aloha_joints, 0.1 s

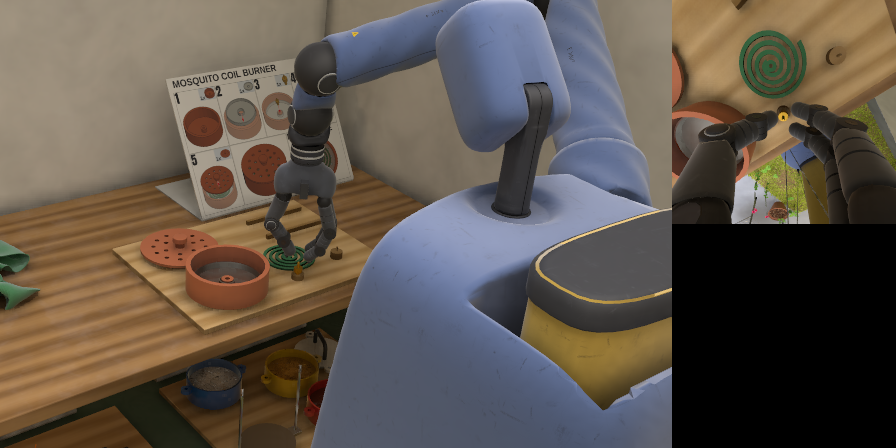R joints 124 36 -124 118 -67 17 -65, 680 -193 74, 0 0 -100, -62 -78 0, 15, tips 0 -20 177, 15 18 178, -15 18 178. Torso joints 553. Base. Camera -548 738 912, 69 -57 -45, -60 -80 9
[2.157, 0.632, -2.167, 2.052, -1.163, 0.304, -1.130, 0.10, 0.000, -0.020, 0.177, 0.015, 0.018, 0.178, -0.015, 0.018, 0.178, 0.553, 0.000, 0.000, 0.000]

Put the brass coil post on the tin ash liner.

[2.153, 0.631, -2.168, 2.052, -1.162, 0.300, -1.129, 0.10, 0.000, -0.020, 0.177, 0.015, 0.018, 0.178, -0.015, 0.018, 0.178, 0.553, 0.000, 0.000, 0.000]
